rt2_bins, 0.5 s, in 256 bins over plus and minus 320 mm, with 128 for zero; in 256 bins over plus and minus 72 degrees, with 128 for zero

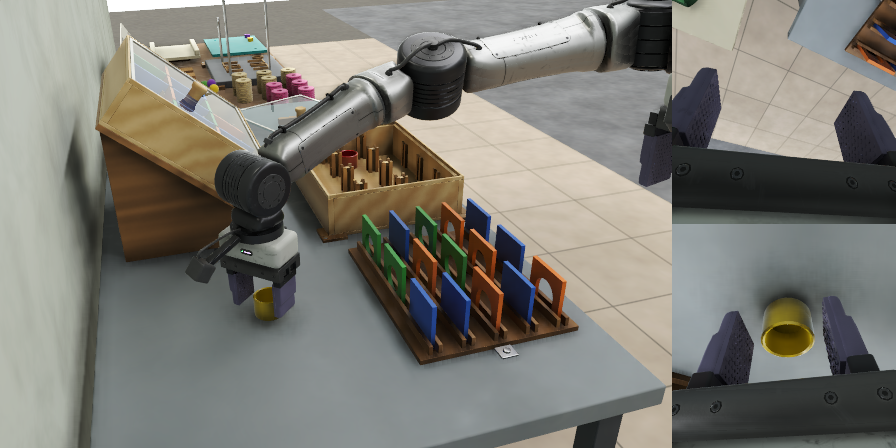R 710 -302 834, -1 0 -100, 50 -86 0, 58. L 435 107 1082, 0 0 -100, 0 -100 0, 94. Base. Camera 1001 388 1330, -45 -76 -46, -85 52 -2

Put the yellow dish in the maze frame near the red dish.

0 128 128 127 128 128 128 253 128 128 128 128 128 128 0 128 128 128
